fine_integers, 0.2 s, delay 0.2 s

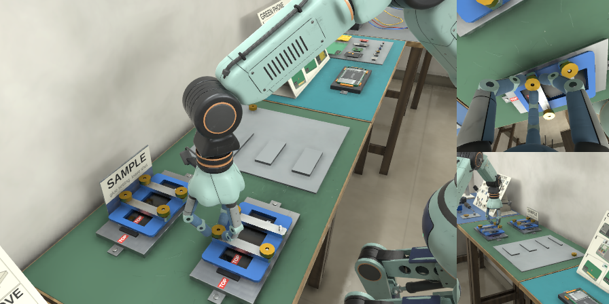R 394 387 55, 0 -1 -100, -80 -60 1, 25, tips 0 -21 145, 19 9 146, -16 11 145. Base. Camera 137 805 554, 40 -73 -56, -88 -47 -2
39389,38744,5546,28059,-13954,36,2484,0,-2127,14522,1882,936,14559,-1551,1091,14507,0,0,0

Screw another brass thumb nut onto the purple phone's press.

39365,38671,5444,28023,-14026,38,2808,0,-2422,14619,1861,1056,14597,-1841,1098,14606,-9,-9,0
